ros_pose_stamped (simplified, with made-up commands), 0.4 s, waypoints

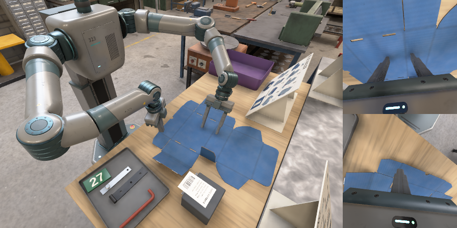R 520 -91 52, 2 18 -98, -29 94 17, 0. L 708 74 19, 0 -43 -90, 100 0 0, 70. Base. Camera 866 -519 694, -40 59 -70, 83 55 -1
right_pose: {position: {x: 0.5202, y: -0.0914, z: 0.0524}, orientation: {x: -0.144, y: 0.985, z: 0.090, w: 0.026}}
right_gripper: {position: 0.0000}
left_pose: {position: {x: 0.7078, y: 0.0743, z: 0.0185}, orientation: {x: 0.691, y: 0.689, z: -0.154, w: 0.155}}
left_gripper: {position: 0.0700}
base: {forward: 0.0000, left: 0.0000, turn_left: 0.000}

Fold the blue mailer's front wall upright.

right_pose: {position: {x: 0.5231, y: -0.0205, z: 0.0704}, orientation: {x: -0.440, y: 0.895, z: -0.011, w: 0.070}}
right_gripper: {position: 0.0400}
left_pose: {position: {x: 0.7057, y: 0.0740, z: 0.0030}, orientation: {x: 0.691, y: 0.689, z: -0.153, w: 0.153}}
left_gripper: {position: 0.0703}
